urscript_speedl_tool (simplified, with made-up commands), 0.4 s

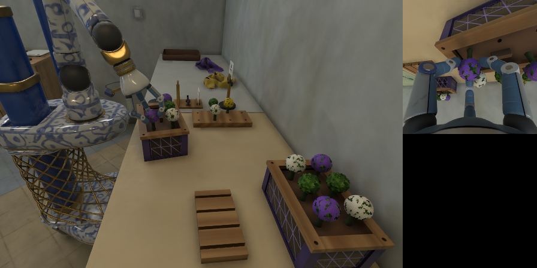R -149 324 616, 40 91 -3, 52 -20 83, 39, tips 0 -28 146, 24 14 146, -24 13 146. Base. Camera 1269, 2 54 84, 100 -4 0

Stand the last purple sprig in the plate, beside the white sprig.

speedl(in_tool([0.002, 0.000, 0.008, 0.00, 0.00, 0.00]), a=5)
rq_move(213)
set_thumb([0.000, -0.003, 0.001])
set_index([0.003, 0.000, 0.000])
set_middle([0.000, 0.000, 0.000])
set_base([0.000, 0.000, 0.000])
